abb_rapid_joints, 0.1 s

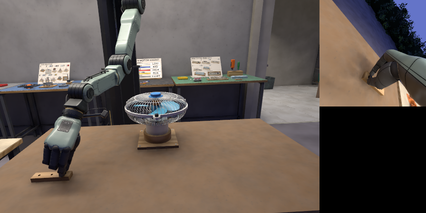R joints 57 31 53 -2 -43 -20, 467 -607 33, -14 -23 -96, 75 -66 5, 1, tips 19 41 150, 21 70 151, 8 52 89, -13 49 80. Torso joints 785. Base. Camera 1068 -725 390, -71 64 -29, 68 73 -4
MoveAbsJ [57.3,31.4,53.2,-2.0,-42.5,-20.0], vmax, fine, tool0;
g_MoveTo 1.3;
Set_thumb [19.0,41.0,149.6];
Set_index [21.2,70.3,151.0];
Set_middle [8.0,52.4,89.2];
Set_ring [-13.5,48.7,79.8];
Set_torso [785.3];
Set_base [0.0,0.0,0.0];

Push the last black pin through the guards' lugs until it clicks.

g_MoveTo 0.0;
Set_thumb [21.0,56.0,143.6];
Set_index [24.2,54.3,145.0];
Set_middle [8.0,52.4,85.2];
Set_ring [-13.5,48.7,75.8];
Set_base [0.1,0.0,0.0];
